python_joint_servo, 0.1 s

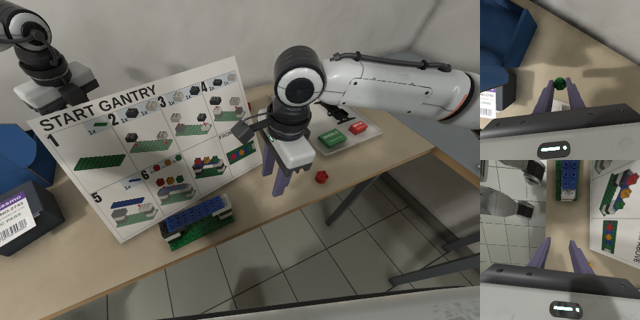R joints 83 34 -83 114 86 -95 -25, 392 -109 889, 0 0 -100, 97 24 0, 48. L joints 109 41 -120 75 -81 77 85, 579 349 913, 10 14 -99, 82 -58 0, 30. Torso joints 330. Base. Head -6 52. Camera 145 -7 1292, 62 -6 -78, -10 -100 0
right.servo_j([1.447, 0.598, -1.450, 1.987, 1.497, -1.655, -0.432])
right.gripper.move(0.048)
left.servo_j([1.903, 0.722, -2.091, 1.303, -1.420, 1.341, 1.477])
left.gripper.move(0.030)
torso.move(0.330)
base.move(0.000, 0.000, 0.000)
head.move(-0.100, 0.901)

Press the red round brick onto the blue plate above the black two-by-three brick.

right.servo_j([1.428, 0.731, -1.456, 1.984, 1.480, -1.636, -0.522])
left.servo_j([1.956, 0.730, -2.058, 1.345, -1.408, 1.386, 1.349])
left.gripper.move(0.016)
